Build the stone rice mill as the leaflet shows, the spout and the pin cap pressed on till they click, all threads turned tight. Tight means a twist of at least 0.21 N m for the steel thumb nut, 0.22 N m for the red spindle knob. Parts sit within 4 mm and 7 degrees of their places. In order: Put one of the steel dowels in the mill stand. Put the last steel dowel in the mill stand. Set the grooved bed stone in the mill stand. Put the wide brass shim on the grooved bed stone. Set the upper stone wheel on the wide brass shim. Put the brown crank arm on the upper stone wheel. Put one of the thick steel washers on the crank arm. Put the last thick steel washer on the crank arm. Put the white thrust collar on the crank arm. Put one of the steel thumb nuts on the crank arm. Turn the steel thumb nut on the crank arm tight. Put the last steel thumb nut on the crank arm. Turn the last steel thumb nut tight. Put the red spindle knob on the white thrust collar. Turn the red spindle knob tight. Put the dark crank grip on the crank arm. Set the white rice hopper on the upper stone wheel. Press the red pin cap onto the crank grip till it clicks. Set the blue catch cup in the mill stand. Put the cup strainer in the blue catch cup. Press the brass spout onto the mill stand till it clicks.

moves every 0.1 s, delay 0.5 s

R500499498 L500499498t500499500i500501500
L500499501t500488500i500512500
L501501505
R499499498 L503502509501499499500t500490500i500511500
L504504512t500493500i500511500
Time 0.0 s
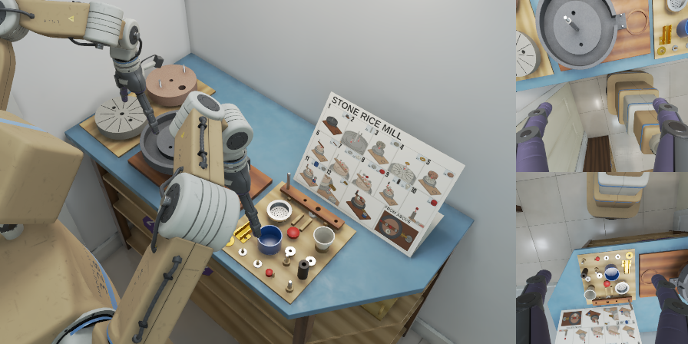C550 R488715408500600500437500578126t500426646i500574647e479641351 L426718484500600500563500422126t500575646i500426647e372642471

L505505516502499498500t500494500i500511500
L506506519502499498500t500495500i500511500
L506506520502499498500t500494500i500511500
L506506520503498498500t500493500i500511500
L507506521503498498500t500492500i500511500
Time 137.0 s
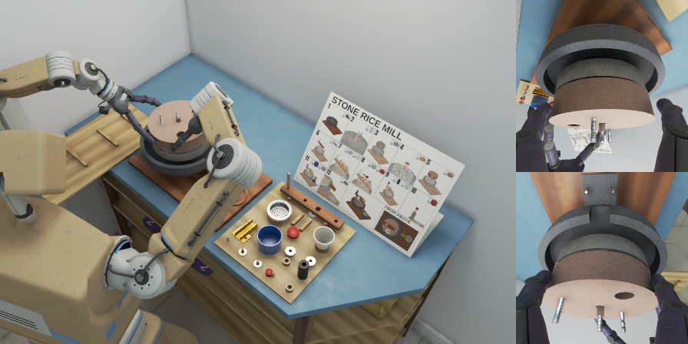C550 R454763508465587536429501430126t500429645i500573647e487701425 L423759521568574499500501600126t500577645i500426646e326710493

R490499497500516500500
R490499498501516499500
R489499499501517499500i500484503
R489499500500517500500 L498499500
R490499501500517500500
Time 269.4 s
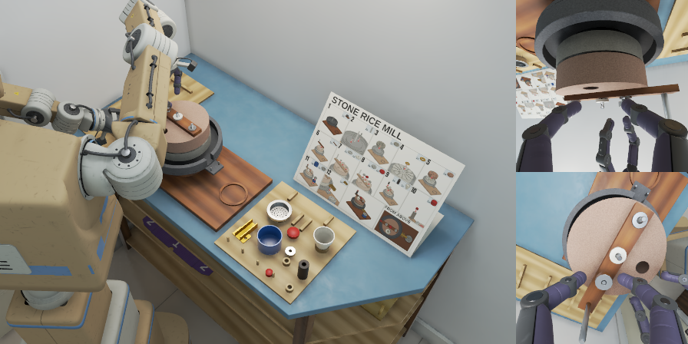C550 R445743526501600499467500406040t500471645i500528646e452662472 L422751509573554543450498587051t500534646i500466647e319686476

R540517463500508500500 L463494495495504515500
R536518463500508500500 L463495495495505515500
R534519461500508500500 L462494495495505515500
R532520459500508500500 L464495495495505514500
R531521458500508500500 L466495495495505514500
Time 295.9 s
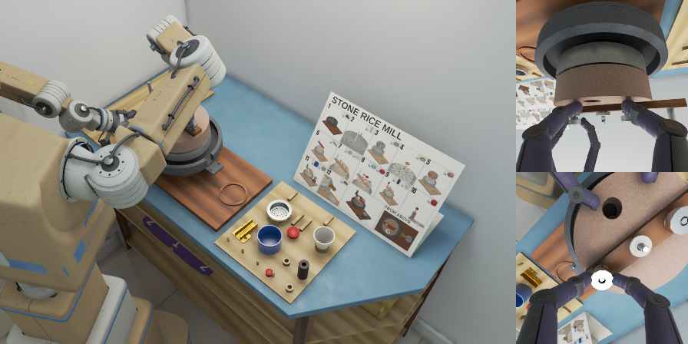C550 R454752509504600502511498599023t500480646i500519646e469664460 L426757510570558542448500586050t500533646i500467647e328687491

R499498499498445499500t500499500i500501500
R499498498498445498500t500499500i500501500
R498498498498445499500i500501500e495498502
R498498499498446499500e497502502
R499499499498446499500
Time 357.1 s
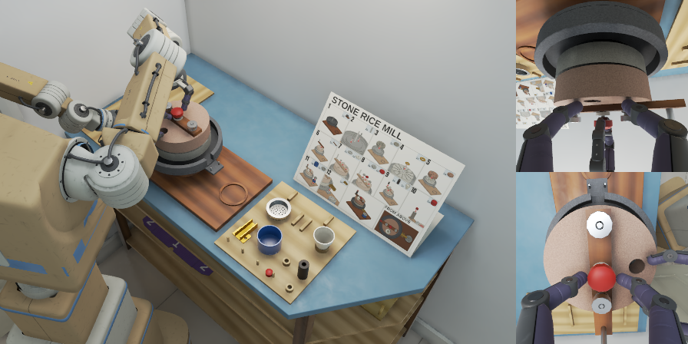C550 R441751520500600499440499420037t500473645i500526646e448664467 L426757510570557542448500586050t500534646i500467647e327688491

R500499498500468500500t500505500i500500499
Rt500504499i500492498e498502501
R499498498501498500500t500512496i500479493 Li500499500
Rt500520491i500468486
R499498498t500522490i500465484
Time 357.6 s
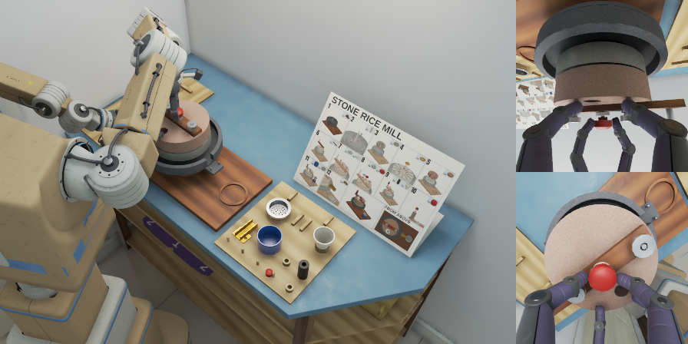C550 R441751520500600499527499404033t500476646i500525647e448664467 L426757510570557542448500586050t500534646i500467647e327688491

R499498498500504500500t500523490i500465484
R499498498500521500500
R499498498500540500500
R499498498500551500500
R499498498500553499500
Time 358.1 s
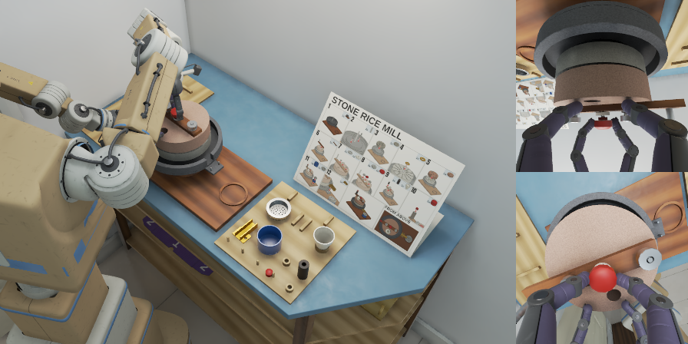C550 R442751520500600499537499407027t500479645i500522646e448664467 L426757510570557542448500585050t500534646i500467646e327688491

R499498497500552499500e494506501
R498497497500551499500e495502501
R498497497500552500500e497502501
R498498498500552500500e496501501
R498498497500552499500
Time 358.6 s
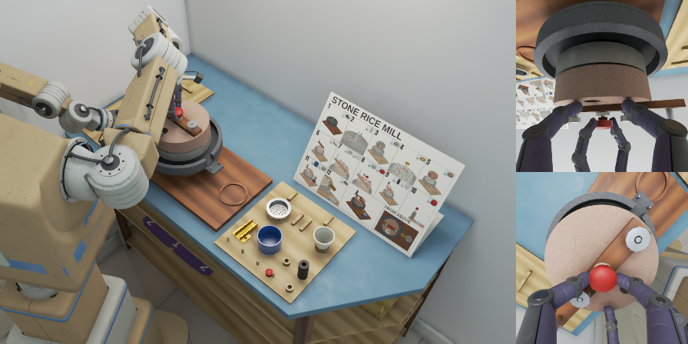C550 R442751520500600499463499407027t500479645i500522646e447668468 L426757510570557542448500585050t500534646i500467646e327688491

R498497497500552499500t500517493i500473489e496502501 Lt500499500
R498497497500552499500t500506498i500491497e498500501 Lt500499500
R498497498500545500500t500499500i500501500
R498497498501510500500t500498500i500504500e499497499
R499498497501472500500t500497499i500505500
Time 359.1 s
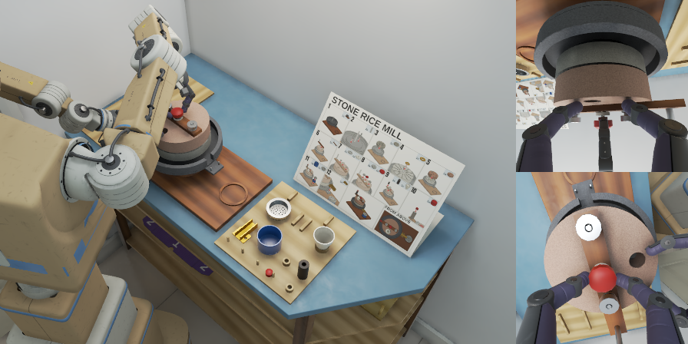C550 R442751520500600499406500467027t500479645i500522646e446668468 L426757510570557542448500585050t500534646i500467646e327688491

R499498496500452500500t500499499 Lt500501500
R499499497500447500500
R499499498500448501500e497498500
R500499497500448501500e496503500
R500499498500448500500t500499500i500501500e496506502
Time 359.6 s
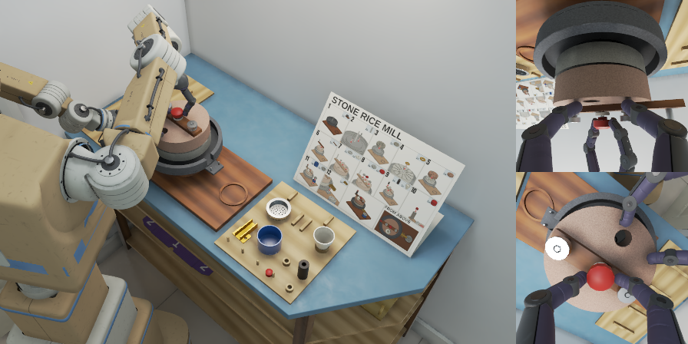C550 R442750520500600500400500503034t500474646i500525646e448666467 L426757510570557542448500585050t500533646i500466646e327688491

R499498498500448500500 Lt500500501i500499501
R499499498500449500500t500499501e497503502
R499499497500448500500t500503501i500495500
R500499498500448501500t500504500i500495500e498503501
R500498498500455501500t500505500e497504501
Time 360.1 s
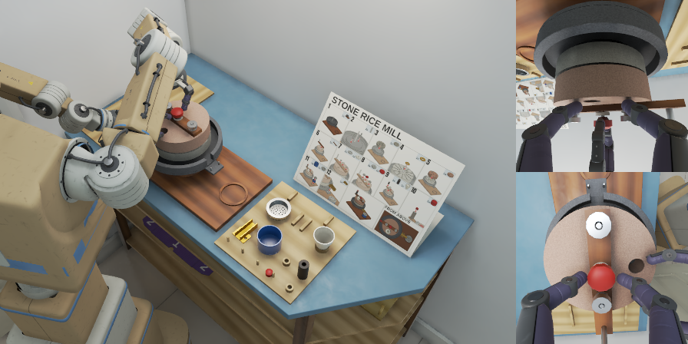C550 R442751520500600499447499415038t500473645i500527646e448664467 L426757510570557542448500586050t500534646i500467646e327688491

R500499498500489500500t500505500i500501500 Lt500501500
R499499498501528499500t500504499i500494498
R500499497500548499500t500512496i500479493
R500499497500552500500t500519492i500467486 Li500499500
R499499498500551500500t500519492e493507501 Lt500501500
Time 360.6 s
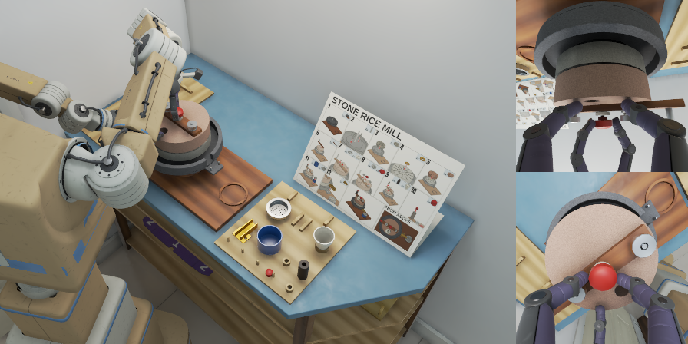C550 R441751520500600499525499403033t500475646i500525647e448664467 L426757510570557542448500585050t500533647i500467647e327688491

R499498497500552499500t500515494i500475490e496503502
R499498497500552499500t500518493i500472488e497501501 Li500499500
R499498497500552500500t500520491i500469486
R499498497500552500500t500522490i500468485e496502500
R499499497500553499500t500515495i500478492e497500501 Lt500501500
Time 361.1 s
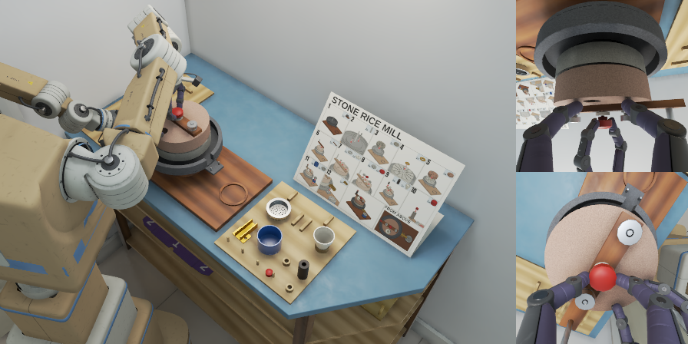C550 R442751520500600499455499411027t500478645i500522646e447668468 L426757510570557542448500586050t500534646i500467647e327688491

R498498497500551499500t500505499i500492498
R498498497500544500500t500499500i500501500e497502501
R498499497500510500500t500498500i500504500
R499499497500473500500t500498499i500505500
R499499497500453500500
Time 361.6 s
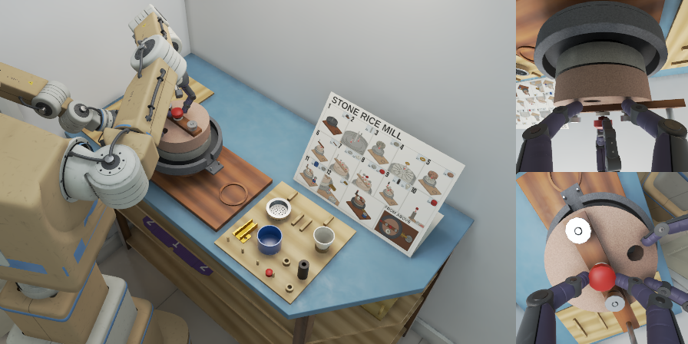C550 R442751520500600499400500494027t500478646i500522646e447667468 L426757510570557542448500585050t500534646i500467647e327688491

R500498497500449501500
R499498497500448501500e499499500 Lt500500499
R499499498500449500500t500499500
R499499498500449500500i500501500e496501501
R499498498500448500500e497504502 Lt500500501
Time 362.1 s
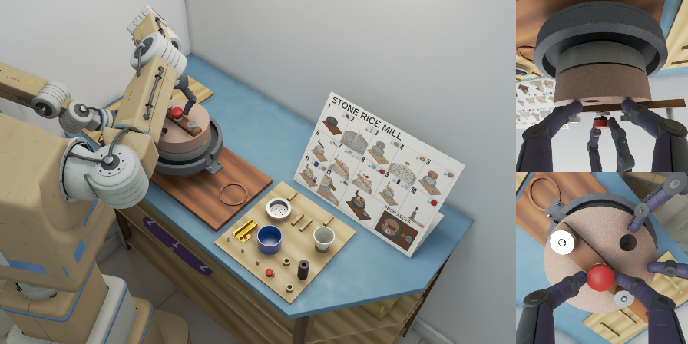C550 R441751520500600499403500474036t500473645i500526646e447665467 L426757510570557542448500586050t500534646i500467647e327688491

R500498498500449501500t500499501
R500499497500448501500t500503501i500496501e498504501
R500499497500447500500
R500499498501455500500t500505500i500496500e498506501
R499498498500490500500t500503500i500499500
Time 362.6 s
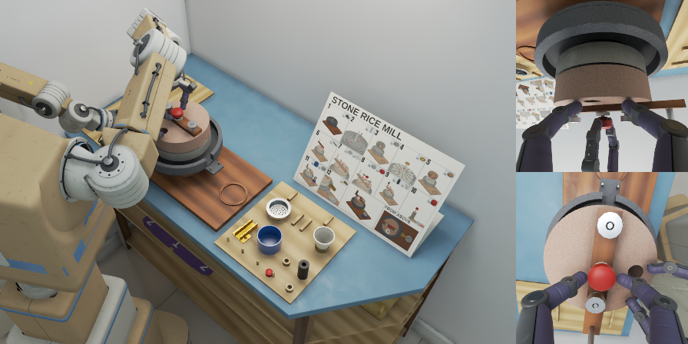C550 R441751520500600499456499410038t500473645i500527646e448664467 L426757510570557542448501586050t500534645i500467647e327688491

R499499498500529500500t500509497i500486495
R499499498500548499500t500517493i500473489 Li500500501
R500499497500551499500t500523490i500464483e494507501 Li500500501
R500499497500552499500i500465484 Li500500501
R500498497500552500500e498502501 Li500500499
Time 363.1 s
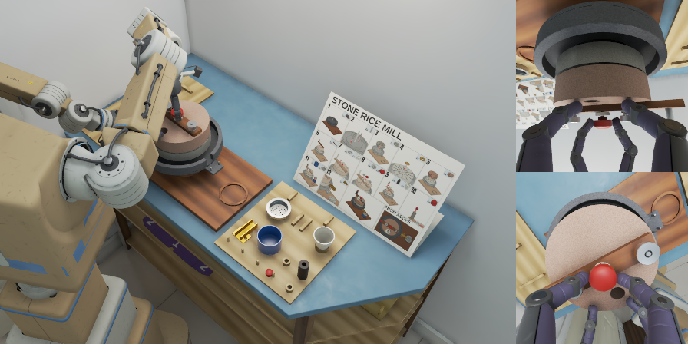C550 R441751520500600499517499402033t500476646i500526647e448665467 L426757510570557542448500585050t500534646i500467647e327688491

R500498496500552500500e500499500
R500498496500551499500e498498500
R500498496500552499500t500520492i500470487e497502501
R499498496500552500500t500517494i500476491e496505501
R499498496500552500500t500506498i500491498e497502501
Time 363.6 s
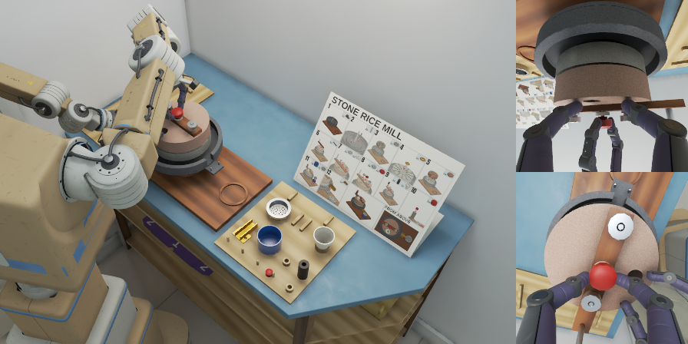C550 R441751521500600499431499427028t500478645i500522646e446668468 L426757510570557542448500586050t500534646i500467647e327688491

R498499495500545500500t500499500i500501500e498500499 Li500500501
R498499496500510500500t500497500i500503500e498496499
R498499496500473500500t500498500i500504500e497496499 Li500500501
R498499497500452500500
R499499497500448501500i500501500
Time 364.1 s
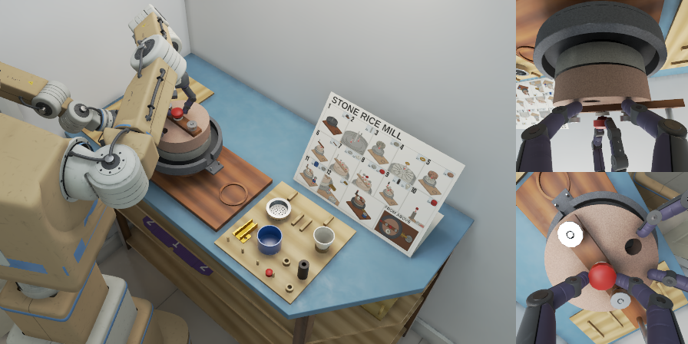C550 R442751521500600499400500504029t500477646i500523646e447668468 L426757510570557543448500585050t500534646i500467646e327688491

R499498497500447501500t500499500e498500500
R499498498500448500500
R499499498500448500500e495503501
R499499498500448500500t500499500i500501500e495503501
R500499498500448501500e498503501
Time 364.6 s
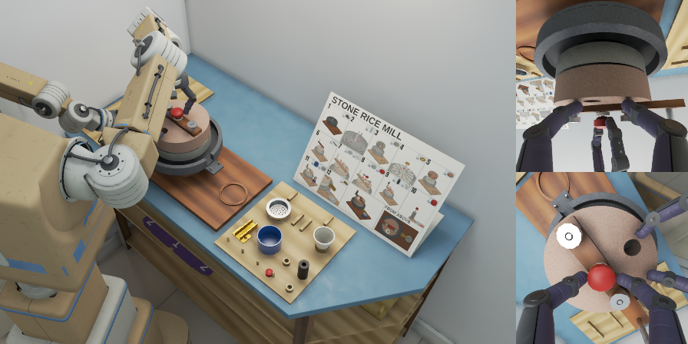C550 R442751520500600499410499457037t500474646i500527646e448664467 L426757510570557542448500585050t500534646i500467647e327688491

R500498497500448501500t500505500i500495500e498503501
R500498497500448500500t500505500i500495500
R499499498500452500500t500505500e497503502
R499499498500468500500t500501500i500499500
Rt500509497i500487496
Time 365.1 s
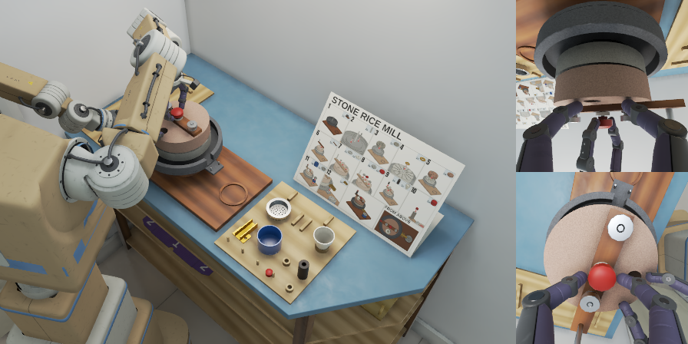C550 R442751520500600499483499401038t500472646i500527646e448664467 L426757510570557542448500586050t500534646i500467647e327688491

Rt500518493i500474489
Rt500523490i500466484
R499498498501504500500
R499498498501521500500t500523490i500466484
R500498498500540500500t500522491 Li500500499
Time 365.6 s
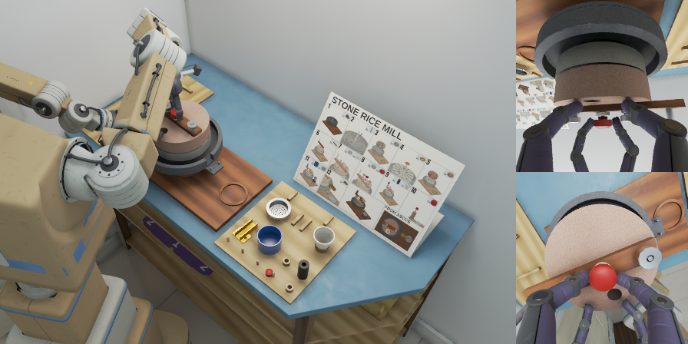C550 R442751520500600499537499407029t500478646i500523646e447664467 L426757510570557542448500586050t500534646i500467647e327688491

R499498498500550500500
R499498498500552499500
R499498497500551499500e494506502
R499498497500553500500e497501500
R499498497500553500500 Li500500501
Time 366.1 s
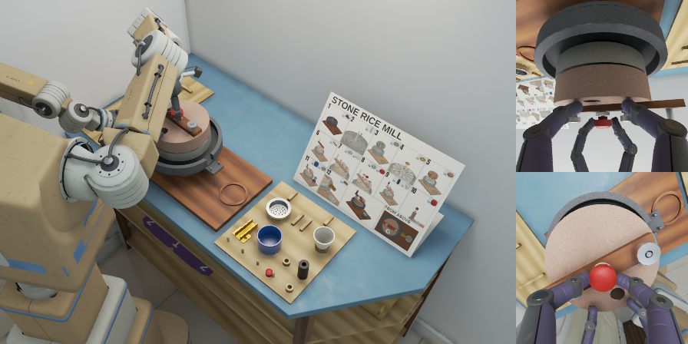C550 R442751520500600499510499400027t500479645i500522646e448666467 L426757510570557542448500585050t500534646i500467647e327688491

R499498497500552499500e495502501
R498498497500553499500e497500501
R498498497500551500500t500517494i500474490
R498498497500552500500t500506498i500491498e496503501
R498498497500544500500t500499500i500501500e498499500
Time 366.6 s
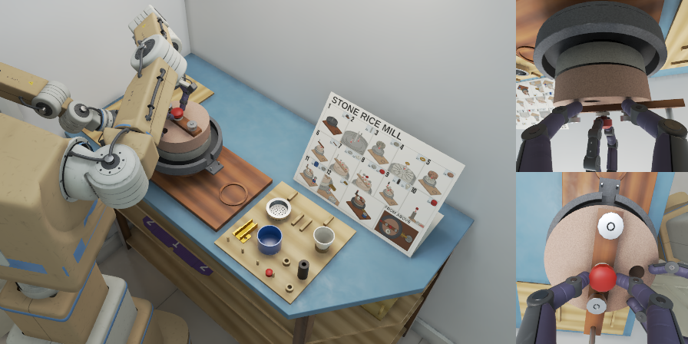C550 R442751520500600499425499434027t500479645i500522646e447668468 L426757510570557543448500585050t500534646i500467646e327688491

R498498497500511500500t500498500i500504500
R499498497500473500500t500498500i500505500
R499498497500452500500t500499499
R499499498500449500500i500502500
R499499498500449501500e497498500 Lt500499499
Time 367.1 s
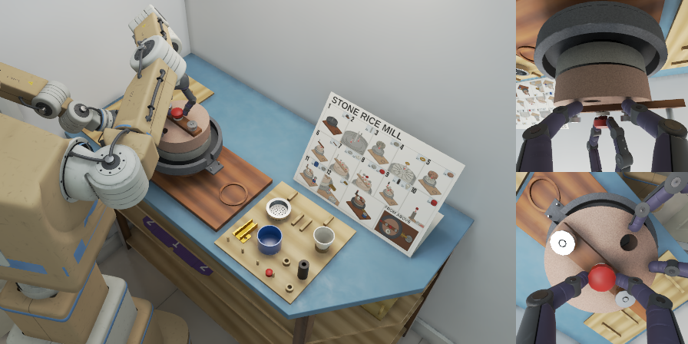C550 R442751520500600499402500522031t500475646i500523646e447668468 L426757510570557542448500586050t500534646i500467647e327688491

R499499498500448501500t500499500e499502501
R500498498501448501500e499503500
R500498497500447500500
R500499497500449500500i500501500e497502501
R499499498500448500500t500504501i500496501e496505502 Lt500500501
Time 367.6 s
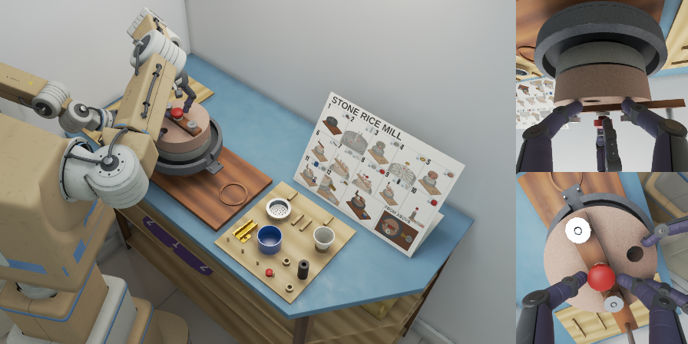C550 R441751520500600499415499448037t500474645i500527646e447664467 L426757510570557542448500586050t500534646i500467647e327688491

R499499498500448501500e497506502
R499498498500454500500t500504500i500495500
R500499498500490500500i500498500e497505502
R500499498501529500500t500509497i500486495
R500499498501548500500t500517493i500473489
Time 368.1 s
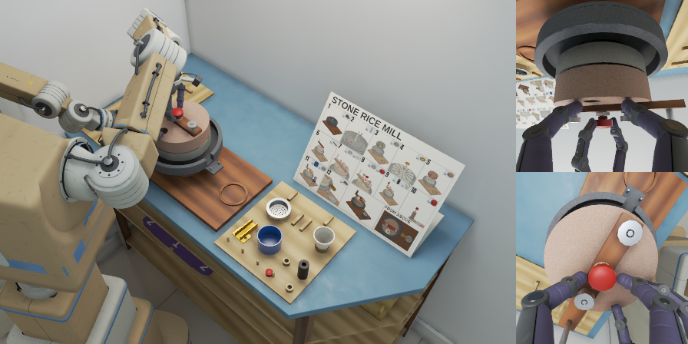C550 R442751520500600499501499400034t500475646i500526647e448664467 L426757510570557542448501586050t500533646i500467647e327688491

R499499498500551499500t500523490i500464483 Li500499500
R499498497499553499500e490508503
R499498497500553499500e495503501
R499498497500551500500e498502501
R499498497500552500500e497501501
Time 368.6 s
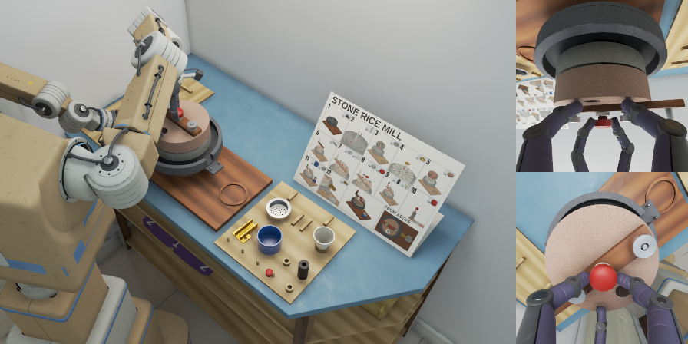C550 R442751520500600500482499402028t500479645i500523646e448666467 L426757510570557542448500585050t500533646i500467647e327688491

R498498497500553500500
R498498497500553499500t500517494i500474490e496503502 Lt500501500
R498498497500552499500t500506498i500491497e496501501
R498498497500546499500t500499500i500501500e496499500
R498498498500510500500t500498500i500504500
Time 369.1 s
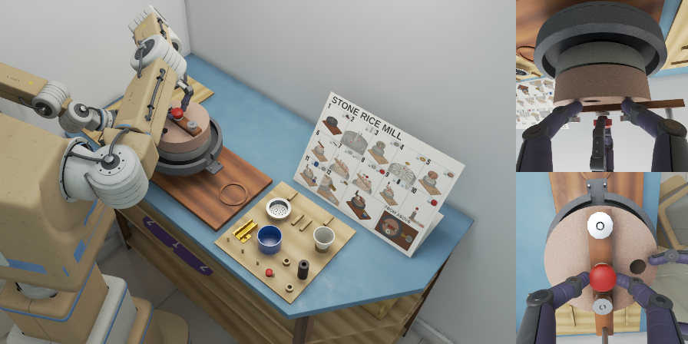C550 R442751520500600499409499457027t500479645i500523646e447668468 L426757510570557542448500585050t500533646i500467646e327688491

R499499498500472501500t500498499i500504500
R499499497500452501500
R499499497500448500500i500502500
R499498497501448500500e499497499
R499499497500448501500e499503501 Li500499501
